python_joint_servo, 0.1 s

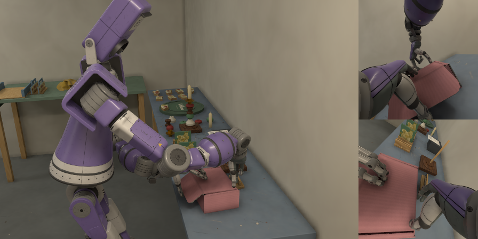R joints 56 19 -41 69 55 -79 -44, 512 -104 884, -8 -24 -97, 31 92 -25, 57, tips 15 11 124, 23 82 126, 6 82 125, -10 41 66. L joints 16 10 -69 100 -62 -72 86, 352 -69 868, 57 -5 -82, -82 -7 -56, 96, tips 15 14 122, 21 -106 124, 4 -107 126, -12 -107 121. Torso joints 521. Base. Camera 113 -1342 1624, 14 93 -34, 99 -16 -3
right.servo_j([0.971, 0.330, -0.713, 1.204, 0.957, -1.385, -0.775])
right.gripper.move(0.057)
right.move_thumb(0.015, 0.011, 0.124)
right.move_index(0.023, 0.082, 0.126)
right.move_middle(0.006, 0.082, 0.125)
right.move_ring(-0.010, 0.041, 0.066)
left.servo_j([0.273, 0.170, -1.209, 1.754, -1.088, -1.254, 1.496])
left.gripper.move(0.096)
left.move_thumb(0.015, 0.014, 0.122)
left.move_index(0.021, -0.106, 0.124)
left.move_middle(0.004, -0.107, 0.126)
left.move_ring(-0.012, -0.107, 0.121)
torso.move(0.521)
base.move(0.000, 0.000, 0.000)

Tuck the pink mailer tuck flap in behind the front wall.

right.servo_j([0.983, 0.320, -0.724, 1.189, 0.946, -1.400, -0.761])
right.gripper.move(0.056)
right.move_thumb(0.017, 0.013, 0.125)
right.move_middle(0.006, 0.083, 0.125)
right.move_ring(-0.010, 0.040, 0.066)
left.servo_j([0.280, 0.173, -1.206, 1.752, -1.103, -1.246, 1.507])
left.move_thumb(0.015, 0.013, 0.123)
left.move_ring(-0.012, -0.106, 0.121)
